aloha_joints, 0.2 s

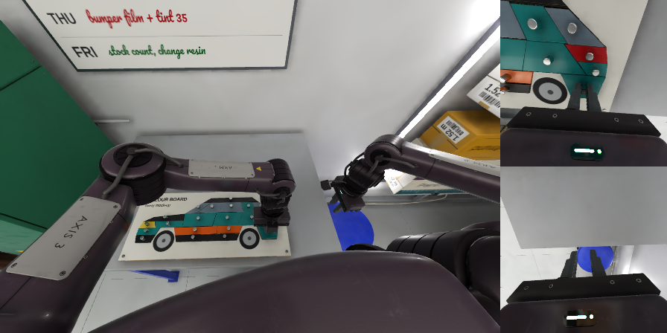R joints 101 98 -121 124 -74 -12 -143, 292 -399 62, -1 0 -100, 98 -21 -1, 24. L joints 82 -16 -109 82 -73 1 -7, 290 -141 27, -12 3 -99, -27 -96 0, 11. Torso joints 804. Base. Camera 127 -24 646, 58 -17 -79, -28 -96 0
[1.425, -0.279, -1.894, 1.438, -1.282, 0.018, -0.117, 0.10, 1.762, 1.709, -2.118, 2.165, -1.290, -0.218, -2.499, 0.22, 0.804, 0.000, 0.000, 0.000]

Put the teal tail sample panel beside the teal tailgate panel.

[1.434, -0.283, -1.925, 1.524, -1.252, -0.109, -0.030, 0.00, 1.761, 1.709, -2.120, 2.165, -1.286, -0.219, -2.500, 0.22, 0.806, 0.000, 0.000, 0.000]
